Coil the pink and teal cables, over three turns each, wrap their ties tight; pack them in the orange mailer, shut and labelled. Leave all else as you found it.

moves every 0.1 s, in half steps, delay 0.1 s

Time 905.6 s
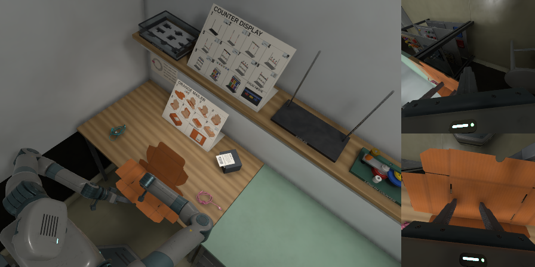C555 R478868395513598516423500564070e531789328 L442879386571570506437559551000e317810410

L505420504
L514420515
L522424526
L530434535e528466542
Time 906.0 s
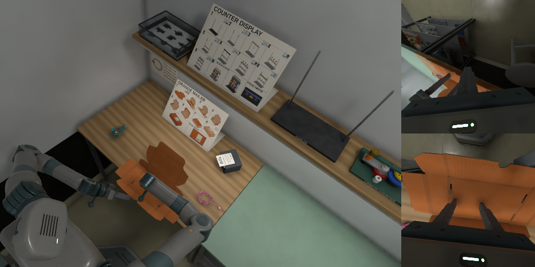C555 R478868395513598516423500564070e531789328 L442866387571570507437559551000e317807413

L540448545e534472540
R504522495 L547464554503498498500e535482531
L551486559505498496500e533496520
L547516560505496496500e531508511
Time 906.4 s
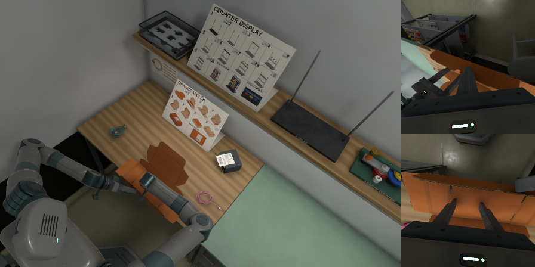C555 R478868395513598516424500565070e531789328 L449858395571570507437559551000e322802420

L539532550
L526524533
L505504506
L480484475501500502500
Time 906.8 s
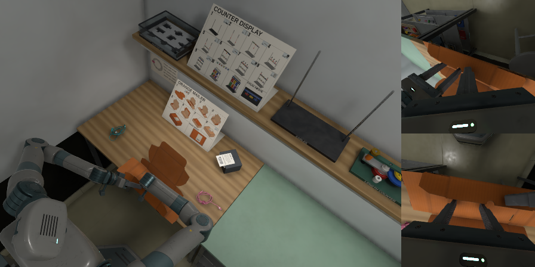C555 R479868396514598516424500565070e531789328 L454860402572569509437559551000e326803421

L456476450498502504500
L438486434495508509500
L426500438491512517500
L414506455487518525500
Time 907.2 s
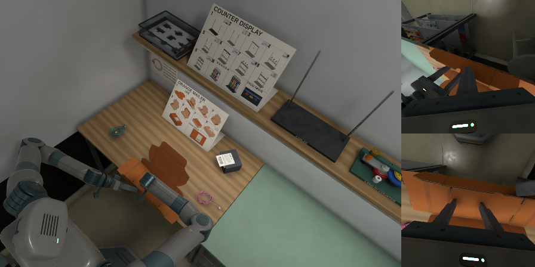C555 R479868396514598516424500565070e531789328 L447857394570571506437558552000e322801420

L420504476487516525500e470426523
L447502491491512517500
L476502496
hold
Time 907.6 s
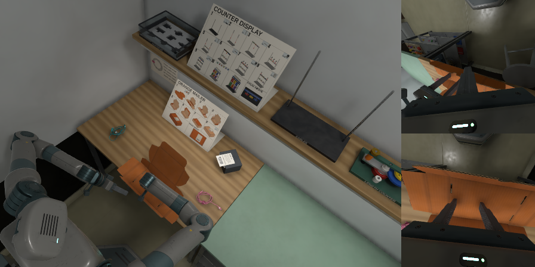C555 R479868396514598516424500565070e531789328 L435858390561579496435553554000e317791423

hold
hold
hold
L475514537505502506500
L451528577510502510500
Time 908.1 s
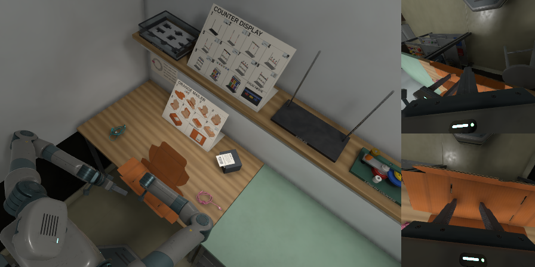C555 R479868396514598516424500565070e531789328 L435858390560579495434553554000e317790423

L430538608516504511500
L432534611514504512500
L466514600504508515500
L508490582492510519500
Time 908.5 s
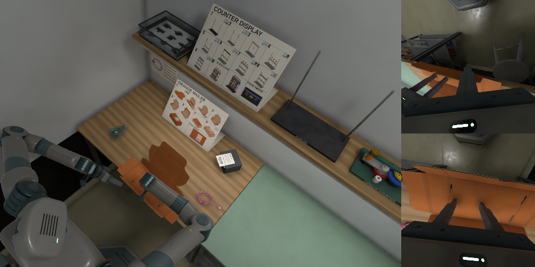C555 R479868396514598516424500565070e531789328 L424864408555583500433544559000e309781423

L544474560482514522500
R501524492 L561468539474516525500
L568470518470518526500
L573472499471518525500e621508551
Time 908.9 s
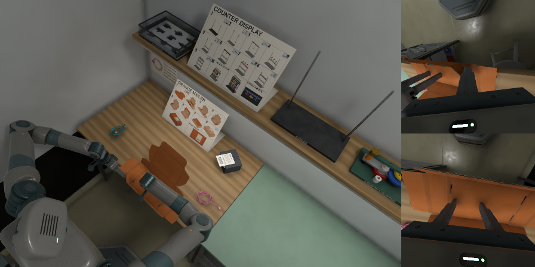C555 R479868396514598516424500565070e531789328 L431861418543589487432542560000e318778429

L576482474478514517500e612514540
L572490452486508511500
L554506430
L538512422
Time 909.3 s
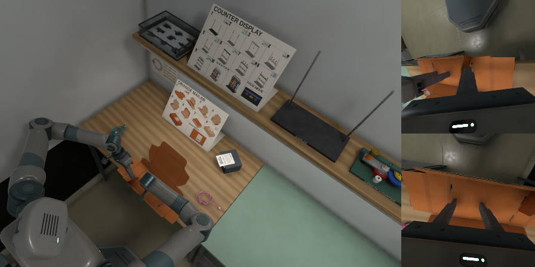C555 R479868396514598516424500565070e531789328 L443858413532591472432542560000e337780436

R499522493 L519514440
L506502472
L489478519
L471456558500500500500
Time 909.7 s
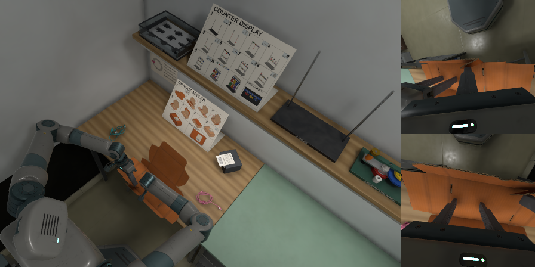C555 R479868396514598516424500565070e531789328 L446859405532591472432542560000e342784436

L454456587501500502500
L443474600502500503500
L450506608506500508500
L465526614510500510500
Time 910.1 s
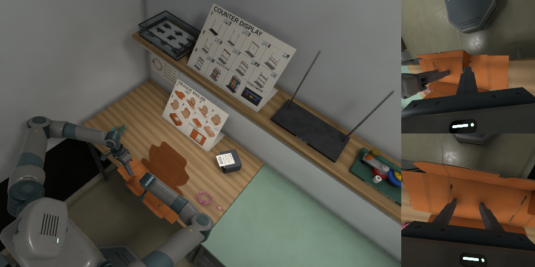C555 R479868396514598516424500565070e531789328 L438854419531591473432541560000e335778436

L493534617508500507500e527498509
L515530617501500502500
L531524618496500495500
L540524613494500492500
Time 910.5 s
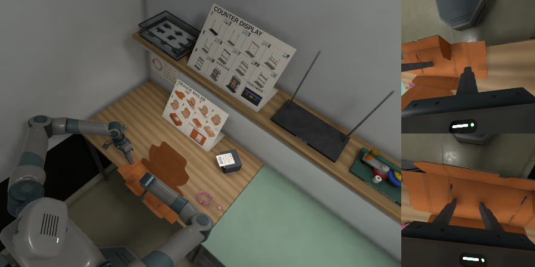C555 R479868396514598516424500565070e531789328 L437859440528593475431538561000e337777437

L557532595494500492500
L574540566
L587532511
L585514462e566514504
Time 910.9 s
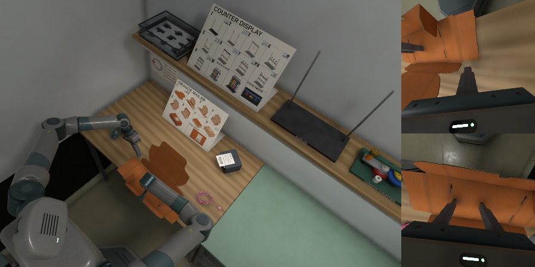C555 R479868396514598516424500565070e531789328 L447865455532590471433543560000e350782438

L544490436
L498472433
L470462435
L472460428
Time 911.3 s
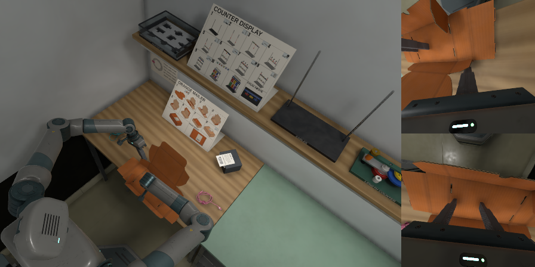C555 R479868396514598516424500565070e531789328 L453863446532591472432542560000e355782439

L494464424500500500500
L517472424
L542484430
L557494440
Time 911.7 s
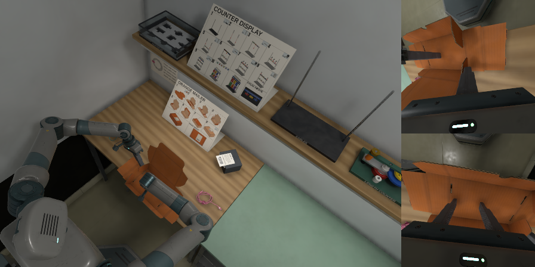C555 R479868396514598516424500565070e531789328 L453858433532591473432542560000e348780439

L571508457
L573516476e572516502
L554516488
L526504498
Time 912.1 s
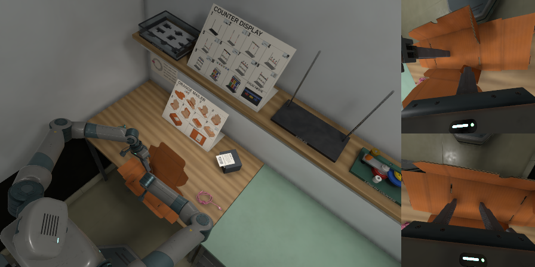C555 R479868396514598516424500565070e531789328 L464859427531591472432542560000e358783439

L483478508
L448454521
L420452534
L412466540
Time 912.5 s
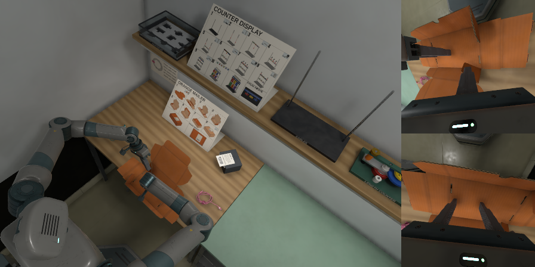C555 R479868396514598516424500565070e531789328 L461855429532591472432542560000e358781440

L435484530
L467494516
hold
hold
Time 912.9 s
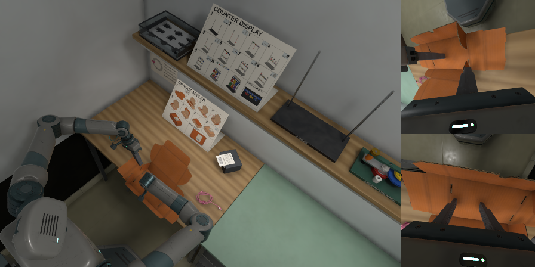C555 R479868396514598516424500565070e531789328 L450852434532591472432542560000e346778439

hold
hold
hold
L453498486495500494500
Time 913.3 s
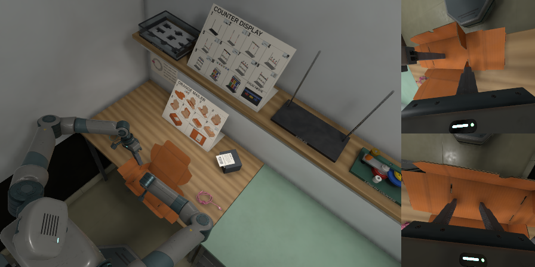C555 R479868396514598516424500565070e531789328 L450852434532591472432542560000e346778439

L409500474490500487500
L368502471485500484500
L361504474481502479500e356474452
L362512486480502478500
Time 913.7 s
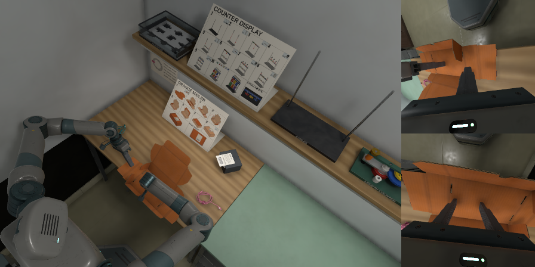C555 R479868396514598516424500565070e531789328 L435852430538586467435550557000e332776436

L372524501479500476500
L396556523485500484500
L424588536
L467614523
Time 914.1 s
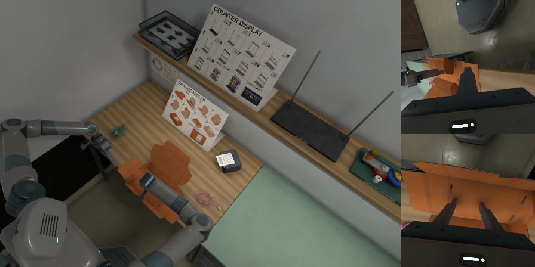C555 R479868396514598516424500565070e531789328 L414858432548577458443564551000e312773427

L502618499500500500500
L529582475
L537534466
L529482475
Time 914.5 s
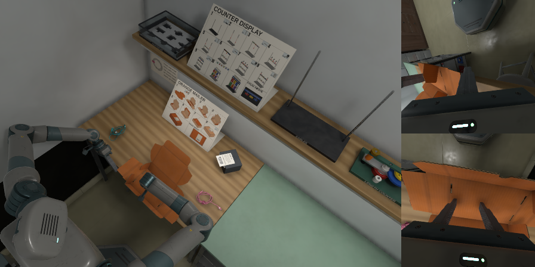C555 R479868396514598516424500565070e531789328 L414876432548576457443565551000e315782426

L516450485e495474506
L509430493e489464506
L515424491e489464506
L521426488
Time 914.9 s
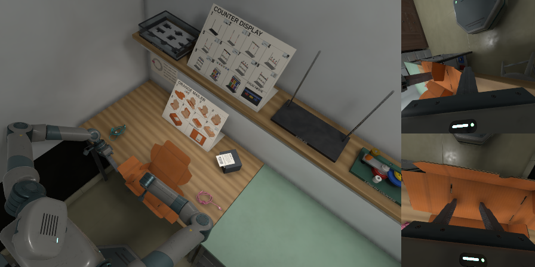C555 R479868396514598516424500565070e531789328 L417868429548577458443564551000e315779427

L527430486
L539438482
L550448476
L558462467
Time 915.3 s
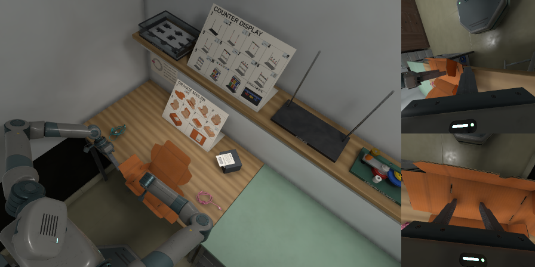C555 R479868396514598516425500566070e531789328 L421857426548577458443564551000e314775428

L561474458
L562484452
L559494449
L558502447e542518515
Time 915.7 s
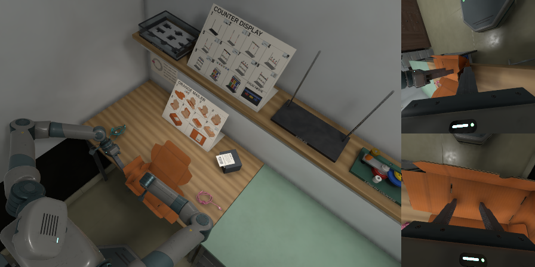C555 R479868396514598516425500566070e531789328 L431853420548577458443564551000e319776430

L555506450
L539506465
L516504485
L481498518
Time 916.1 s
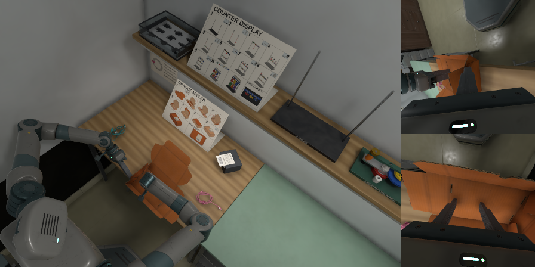C555 R479868396514598516425500566070e531789328 L439853412548577457443564551000e325779432

L450494544
L428496564
L424500565
L446502545
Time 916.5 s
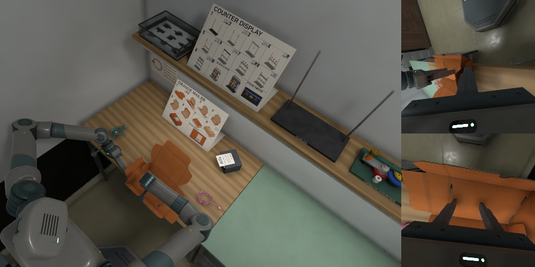C555 R479868396514598516425500566070e531789328 L431853420548577457443564551000e321777431

R500522490 L474500522
L494500505
hold
hold
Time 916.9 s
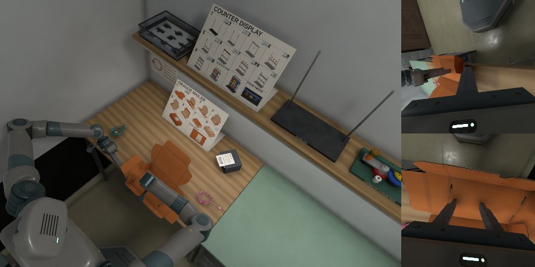C555 R479868396514598516425500566070e531789327 L426853424548577457443564551000e317775429

R500502490
R499482488496498501460 L498496504501500502500
R501450479493498513500 L480476533510500513500
R503422468491500527460 L467452561522502526500
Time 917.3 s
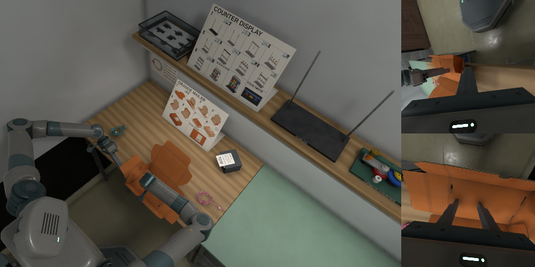C555 R479867395513598515424500565043e531789328 L426853425548577458443564551000e316775429

R505420448492502539470e566468436 L487426555531502534500
R505436428495502542500 L528416523534500537530
R506460414501502537500 L574434488533500535500e610480554
R505478402507500528500 L601460467530500535500
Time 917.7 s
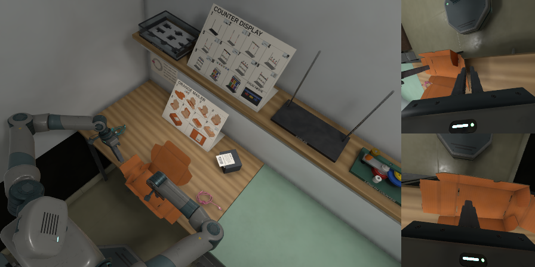C555 R479854386493599511426487566000e541784318 L425842433532590472433543561027e320769433

R501490398510500520500 L613488453529500533500
R496496397512500516500 L611504441529500531540
R488496400515502513500 L605520433527500528500
R485500405520502510500 L597538432524500524500
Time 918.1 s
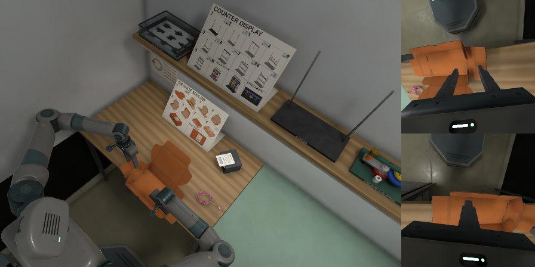C555 R480852369481596518429474565000e550787298 L444840425513598488427518566070e347769441

R484514421530508497500 L583566438519500521500
R487530441540514486500 L566592448514500515500e626550483
R488546459544518478500 L541614465509500508500e581558477
R489550473546520477500 L521620481
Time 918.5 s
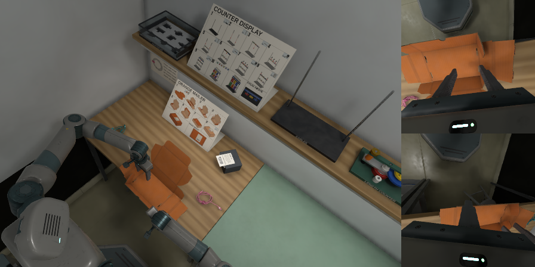C555 R477855357485592537431463563000e553794280 L458852415501600499426501567070e375775441

R489538483533514484500 L505598491
R494520492520508490500 L499564496
L499532498
L500516500500500500500
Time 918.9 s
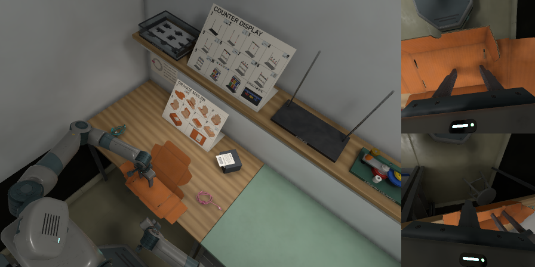C555 R476861354496584553432458561000e547807268 L460867413500600500426500567070e380784438

hold
hold
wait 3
R497498500
R496498501
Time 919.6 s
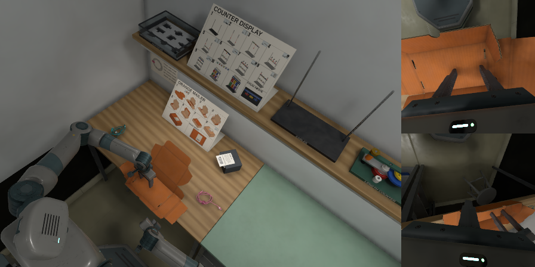C555 R476861354497584554432459561000e547807268 L460868413500600500426500567070e380785437

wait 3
L499502498
L499506498
L499510498
L499512498
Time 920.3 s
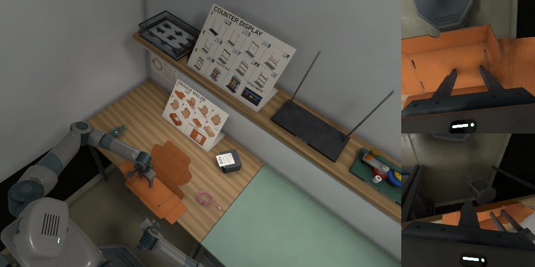C555 R476861354497584554432459561000e546808268 L460868413500600500426500567070e380785437

hold
hold
R514520512 L499514498
R530536525498500501500e509488498 L499516498
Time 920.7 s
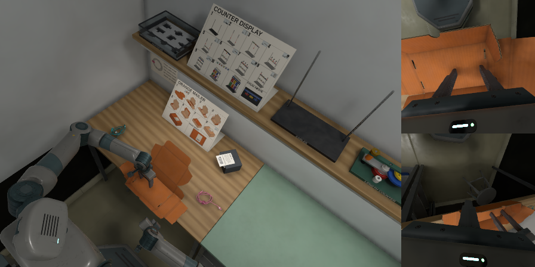C555 R476861354497584554432459561000e546808268 L460868413500600500426500567070e380785437

R544526540492498506500e526462510
R548498549485492514500
R544476560478488520500
R533472565471484525500
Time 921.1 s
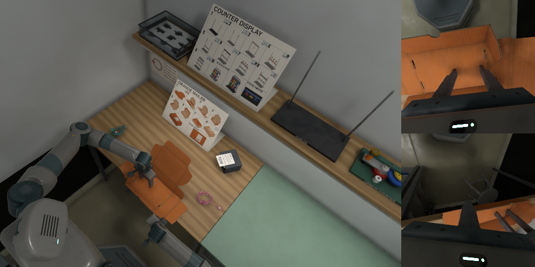C555 R483865360492587549433459561000e550803270 L460868413500600500426500567070e380786437

R514476570471482528500
R497478574471482528500
R474488574480488520500
R453500570489492511500
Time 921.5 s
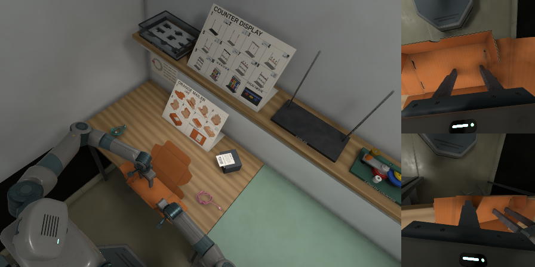C555 R485861372473591532433459561000e554790282 L460868413500600500426500567070e380786437

R434518552e464518581
R427528534
R445524517500500500500
R475508504
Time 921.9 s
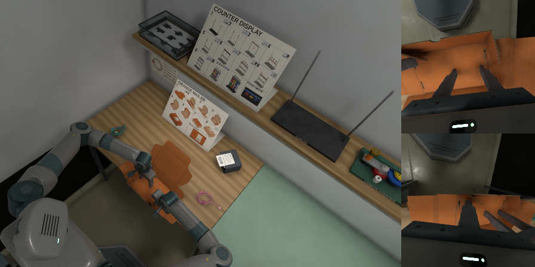C555 R475864381470591528432459561000e549791296 L460868413500600500426500567070e380785437

R519472485
R551442468
R582438452499500498500
R598458447496500498500
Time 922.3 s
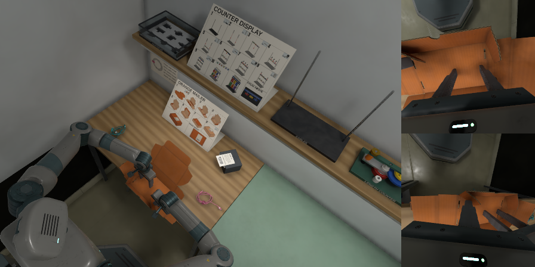C555 R478859379470591528433459561000e550790295 L460868413500600500426500567070e380785437

R610494460492500493500
R619524483491500492500
R623534508e513480477
R624532525499500498500e510486480 L497518500
